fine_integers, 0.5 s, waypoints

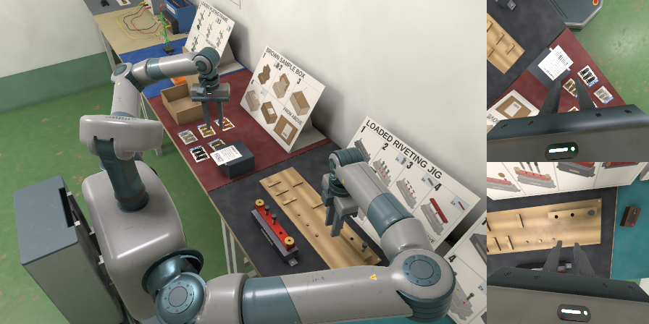R 545 -133 928, 0 1 -100, -27 -96 -1, 30. L 431 411 1001, 0 0 -100, -83 55 -1, 35. Base. Camera 28 -600 1804, 33 66 -68, 87 -49 -4
54495,-13294,92789,-31026,4240,92,2999,43116,41098,100077,-14825,27674,-97,3503,0,0,0

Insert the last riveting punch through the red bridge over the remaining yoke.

61452,-20514,90369,-31098,4251,-59,2999,43130,41094,100063,-14824,27678,-93,3503,-3,10,2
